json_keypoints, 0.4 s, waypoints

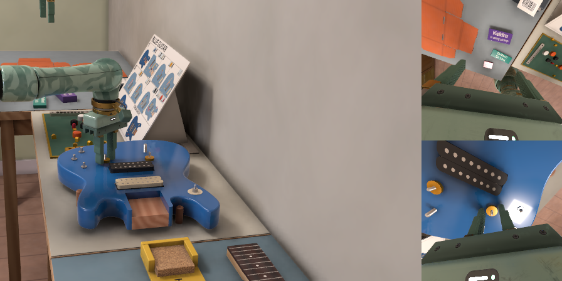R 436 -497 69, 0 1 -100, -88 -47 -1, 31. L 489 320 292, 0 0 -100, 0 -100 0, 110. Base. Camera -8 -1820 627, 46 82 -34, 88 -47 7
{"right": {"points": [435.6, -497.6, 189.1, 458.4, -484.8, 69.3, 413.7, -508.5, 69.0]}, "left": {"points": [489.7, 319.6, 412.3, 489.5, 254.6, 292.3, 489.4, 384.6, 292.3]}, "base": [0.0, 0.0, 0.000]}

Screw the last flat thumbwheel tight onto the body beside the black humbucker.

{"right": {"points": [437.4, -496.8, 190.0, 439.0, -470.9, 70.1, 434.3, -521.3, 69.8]}, "left": {"points": [489.7, 319.7, 412.4, 489.7, 254.7, 292.4, 489.5, 384.7, 292.4]}, "base": [0.0, -0.1, 0.000]}
